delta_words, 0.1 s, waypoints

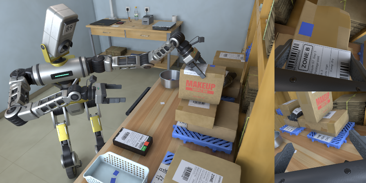R -110 488 764, 95 21 22, 22 0 -97, 110. L 307 446 859, 64 71 -30, -42 0 -91, 98. Camera 783, -4 54 84, 100 7 0

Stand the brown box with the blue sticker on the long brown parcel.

R right 1 tipaway 0 L right 1 down 1 tipaway 0 close 10
